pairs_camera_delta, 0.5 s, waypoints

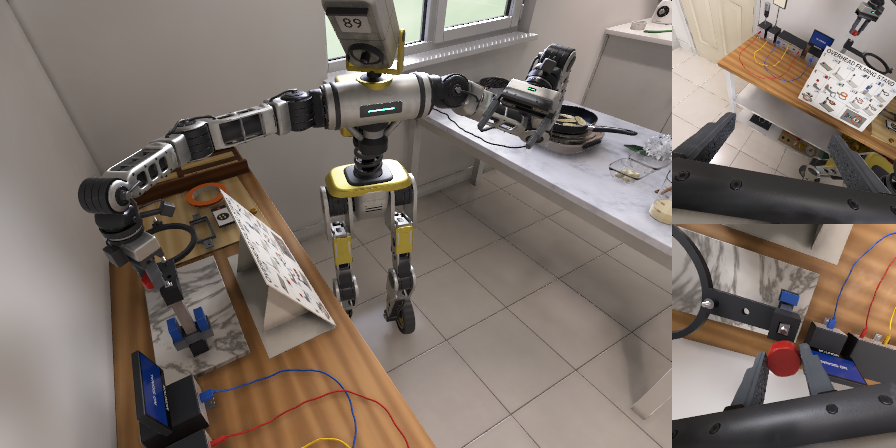R -383 111 760, 5 77 64, 84 31 -44, 37. L 395 -212 855, -58 82 0, -69 -49 53, 110. Base. Camera 849, -5 -77 -64

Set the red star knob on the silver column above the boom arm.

R: position x=+9 y=-1 z=+9 grip=-8 | L: position x=+0 y=+0 z=+0 | base forward=+0 left=+0 turn_left=+0.0
